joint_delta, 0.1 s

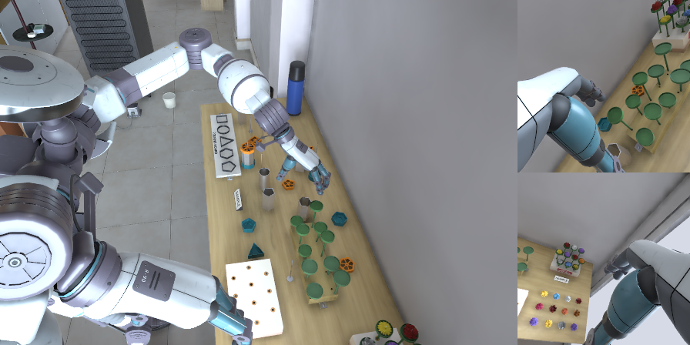R joints 127 90 -49 121 -87 113 -137, 406 -499 1447, 0 0 -100, 96 -27 0, 119, tips 21 -14 152, 30 130 154, 6 130 155. L joints 117 42 -97 110 67 -58 47, 724 39 1095, 1 0 -100, -87 48 -1, 119, tips 21 13 152, 34 -128 154, 9 -130 154. Torso joints 498. Base. Camera 473 -688 1931, 10 68 -72, 99 -15 0

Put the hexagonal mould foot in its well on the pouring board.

R500500500500499500500500t500500500i500500500 L493491505462527519441486t500491501i500511500m500510500 B500500500
